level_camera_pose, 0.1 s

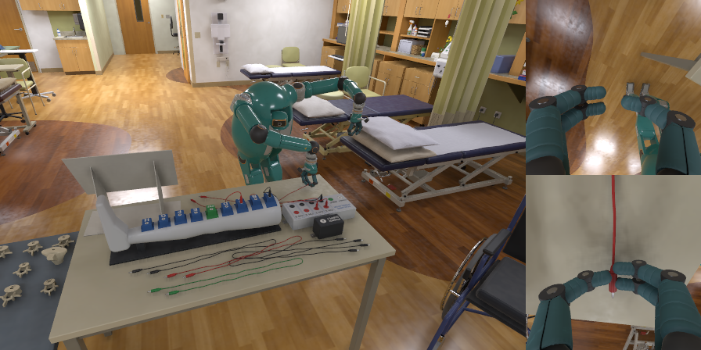R 276 891 1477, 0 100 0, -52 0 86, 2, tips 0 -11 129, 12 8 130, -12 9 130. L 586 716 1810, 0 100 0, -74 0 -67, 18, tips 0 18 129, 12 -17 131, -12 -17 131. Base. Camera 912, 1 49 87, 100 -2 0
R569723619500600500448500586002t500500500i500500500m500500500 L647679703500600500426500433018t500500500i500500500m500500500 B500500500

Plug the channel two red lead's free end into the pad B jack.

R564713613503600492442509581000t500516488i500486492m500485491 L646679703500600500426500433019
